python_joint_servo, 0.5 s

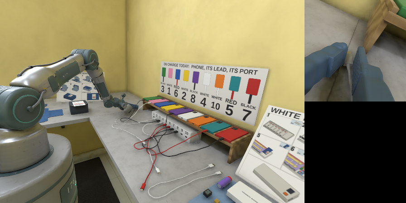R joints -68 65 81 -119 49 -37, 480 679 28, 86 38 -34, 43 -90 10, 14. Torso joints 143. Base. Camera 351 -493 426, 21 94 -28, 98 -21 4
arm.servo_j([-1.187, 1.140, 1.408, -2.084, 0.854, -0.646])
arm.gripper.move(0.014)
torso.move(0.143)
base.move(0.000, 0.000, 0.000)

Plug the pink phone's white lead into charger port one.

arm.servo_j([-1.198, 1.110, 1.439, -2.067, 0.861, -0.652])
arm.gripper.move(0.012)
